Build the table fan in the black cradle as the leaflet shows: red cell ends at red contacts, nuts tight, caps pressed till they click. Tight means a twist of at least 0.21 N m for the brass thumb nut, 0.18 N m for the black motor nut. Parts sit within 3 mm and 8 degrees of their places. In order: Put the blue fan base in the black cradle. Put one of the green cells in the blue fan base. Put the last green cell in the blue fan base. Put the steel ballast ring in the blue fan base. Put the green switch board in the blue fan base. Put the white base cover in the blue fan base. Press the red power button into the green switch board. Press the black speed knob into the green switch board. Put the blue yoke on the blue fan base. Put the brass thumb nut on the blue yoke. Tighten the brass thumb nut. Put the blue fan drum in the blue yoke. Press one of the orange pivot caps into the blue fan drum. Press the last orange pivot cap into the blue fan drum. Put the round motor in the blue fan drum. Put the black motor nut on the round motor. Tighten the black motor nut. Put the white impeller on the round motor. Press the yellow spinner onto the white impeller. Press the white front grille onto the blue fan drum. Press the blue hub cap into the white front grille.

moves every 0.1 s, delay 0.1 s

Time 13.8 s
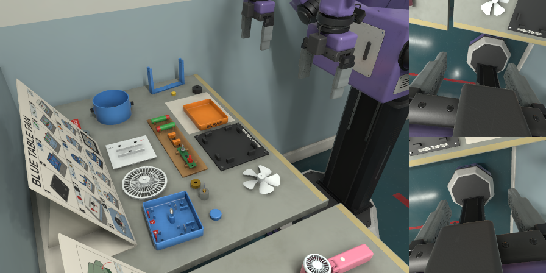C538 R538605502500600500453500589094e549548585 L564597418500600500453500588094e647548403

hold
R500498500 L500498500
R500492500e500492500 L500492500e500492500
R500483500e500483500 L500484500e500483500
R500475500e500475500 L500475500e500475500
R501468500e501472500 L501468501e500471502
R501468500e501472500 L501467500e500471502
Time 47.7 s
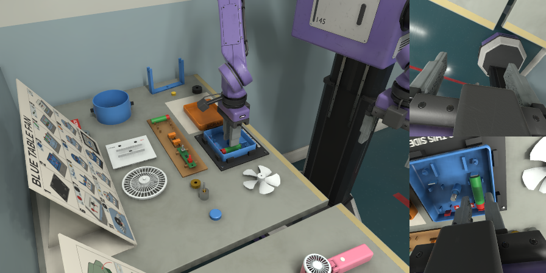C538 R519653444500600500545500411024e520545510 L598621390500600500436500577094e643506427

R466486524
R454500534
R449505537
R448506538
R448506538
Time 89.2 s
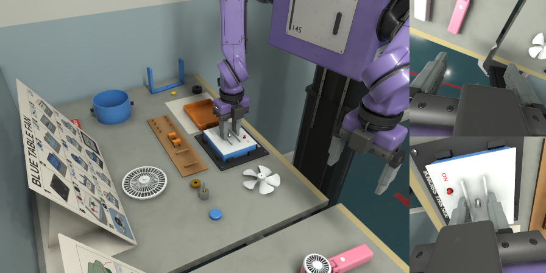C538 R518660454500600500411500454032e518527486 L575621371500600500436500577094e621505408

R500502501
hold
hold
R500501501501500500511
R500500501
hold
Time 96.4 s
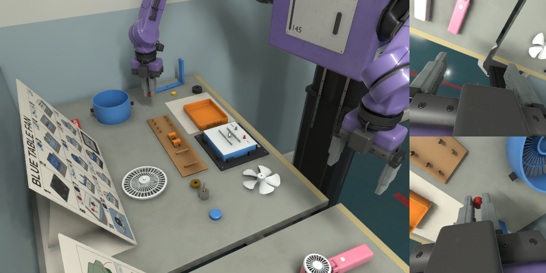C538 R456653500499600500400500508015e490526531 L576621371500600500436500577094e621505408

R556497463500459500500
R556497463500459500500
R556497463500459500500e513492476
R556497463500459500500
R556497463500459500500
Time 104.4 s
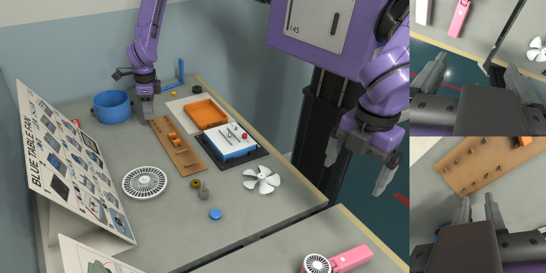C538 R450659476499600499507499400025e473544528 L570620366500600500436500577094e614505402

B554500500
B553500500
B546500500
B534500500
B518500500
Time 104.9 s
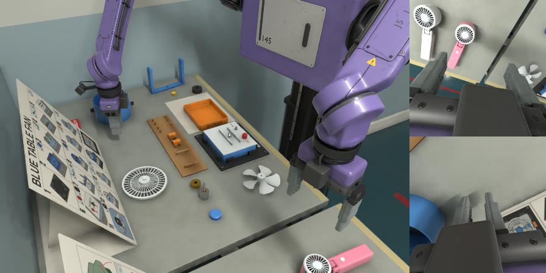C538 R430660459500600500507500400025e456544514 L549621349501600500436500577094e597505388

hold
hold
hold
hold
hold
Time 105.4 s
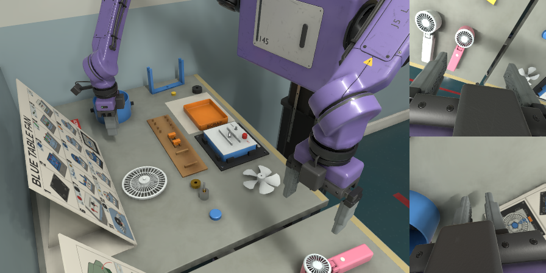C538 R429659458500600499507499400025e453544511 L548620348500600500436500577094e593505385

R489494503500501500512
R480486509500501501500
R465478515500502506500
R453477518500502512500
R442481521500503519500
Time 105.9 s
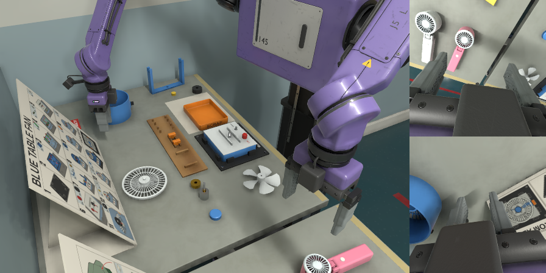C538 R418654462494600499505500400037e453542515 L548621348500600500436500577094e593505385

R437488522500504523500
R434494523500504526500e503493491
R433499524500504528500e501497483
R432501525500503529500
R432502525500503528500
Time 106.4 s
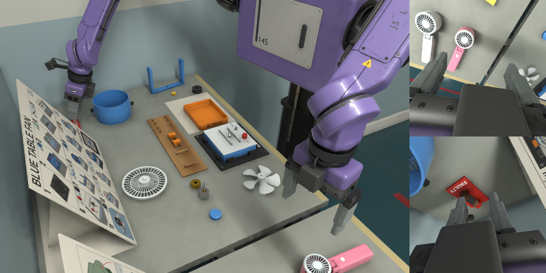C538 R390651471459591501499500400037e454540512 L548621348500600500436500577094e593505385

R434502524501503523500
R438502522501503517500
R448502519
R461502515500502505500
R476502510
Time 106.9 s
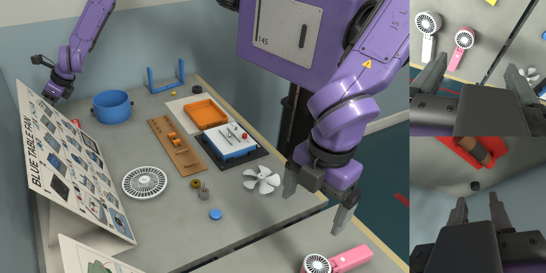C538 R366652480440580503495500400037e452548505 L548621348500600500436500577094e593505385

hold
R497500501500500501500
hold
hold
hold
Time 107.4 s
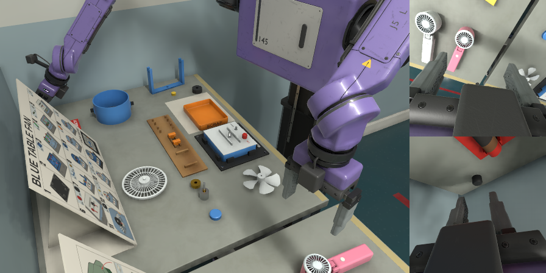C538 R363652481439579503495500400037e451550505 L548621348500600500436500577094e593505385

R490509501
R481519500
R474529500
R471533500
R474531501
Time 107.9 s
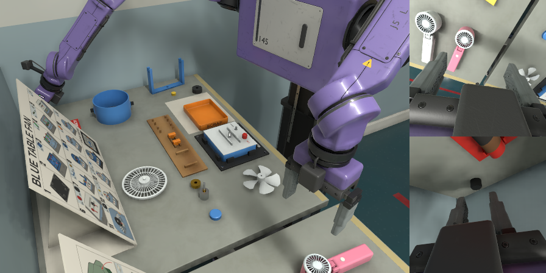C538 R356660481439579504495500400037e449563505 L548621348500600500436500577094e593505385

R480526503
R488516503
hold
hold
hold
